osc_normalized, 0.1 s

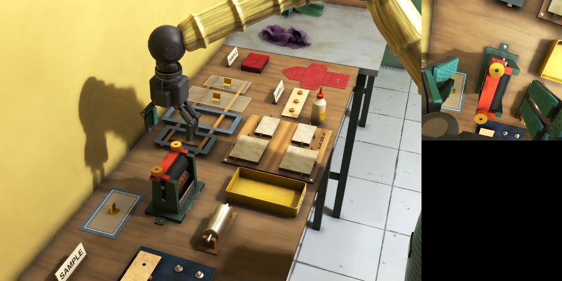R 805 -47 187, 1 -1 -100, -100 0 -1, 99. Camera 311 946 931, 30 -76 -58, -93 -37 0

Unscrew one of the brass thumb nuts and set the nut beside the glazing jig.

[-0.012, -0.014, -0.058, 0.012, 0.004, -0.047, -0.05]
